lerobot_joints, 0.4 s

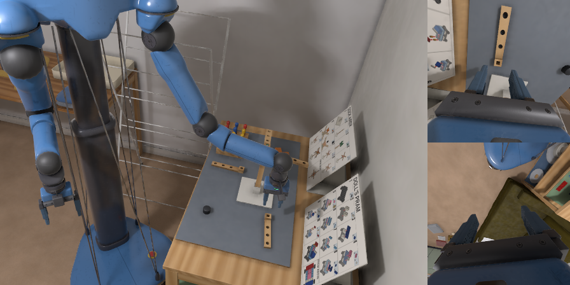R joints 8 -40 136 0 -88 0, 225 -236 974, 14 -2 -99, 14 99 0, 94. L joints 33 27 60 -2 -87 105, 507 499 916, -2 3 -100, -67 -74 -1, 48. Torso joints 835. Base. Camera 1169 -302 2004, -63 46 -63, 54 84 7
{"right_j1.pos": 7.9, "right_j2.pos": -39.9, "right_j3.pos": 136.1, "right_j4.pos": -0.1, "right_j5.pos": -88.3, "right_j6.pos": 0.2, "right_grip.pos": 100, "left_j1.pos": 32.6, "left_j2.pos": 27.0, "left_j3.pos": 60.1, "left_j4.pos": -2.0, "left_j5.pos": -87.2, "left_j6.pos": 105.5, "left_grip.pos": 51, "t1.pos": 835.1, "forward.pos": 0.0, "left.pos": 0.0, "turn_left.pos": 0.0}

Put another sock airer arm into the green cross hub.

{"right_j1.pos": 7.9, "right_j2.pos": -40.0, "right_j3.pos": 136.1, "right_j4.pos": -0.1, "right_j5.pos": -88.3, "right_j6.pos": 0.2, "right_grip.pos": 100, "left_j1.pos": 34.9, "left_j2.pos": 26.9, "left_j3.pos": 56.5, "left_j4.pos": -0.1, "left_j5.pos": -83.2, "left_j6.pos": 105.3, "left_grip.pos": 51, "t1.pos": 835.1, "forward.pos": 0.0, "left.pos": 0.1, "turn_left.pos": 0.0}
